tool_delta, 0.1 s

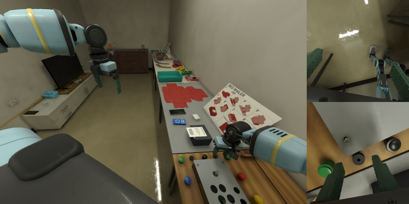R 376 579 294, -1 100 0, -99 -1 16, 45. L -211 234 433, 0 100 0, 89 0 -45, 110. Base. Camera 647, 0 59 81, 100 0 0

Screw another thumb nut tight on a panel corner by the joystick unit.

R500499507501499500500 L500500500 B500500500
